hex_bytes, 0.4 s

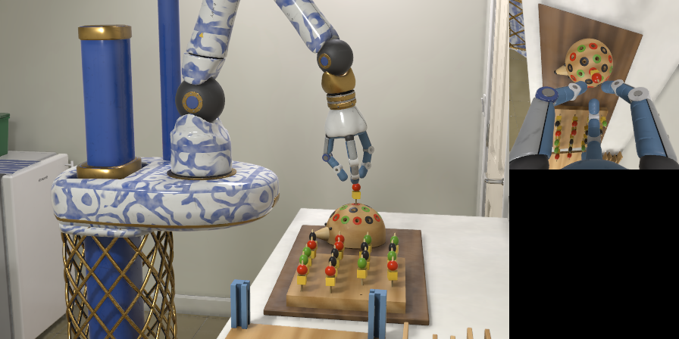R 205 342 1587, 17 98 6, 87 -12 -48, 26, tips 0 -21 146, 18 11 147, -19 11 147. Base. Camera 503, 0 20 98, 100 1 0

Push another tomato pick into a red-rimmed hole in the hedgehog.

5DC88A7B67B67FDB62D0B800800800800800800800800800800800800
